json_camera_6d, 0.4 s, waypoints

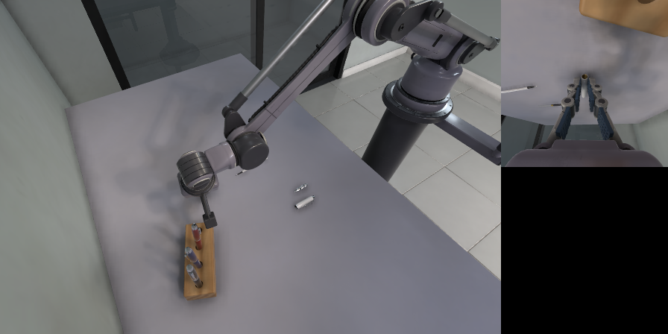R -125 58 674, -13 23 96, -95 25 -19, 11. Camera 585, -1 -62 -78
{"arm": {"position": [-0.125, 0.058, 0.674], "rotation": [0.286, 0.940, -0.186, -0.949, 0.251, -0.191], "gripper": 0.011}}

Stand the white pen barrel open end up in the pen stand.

{"arm": {"position": [-0.117, 0.029, 0.612], "rotation": [0.299, 0.746, -0.596, -0.950, 0.292, -0.111], "gripper": 0.000}}
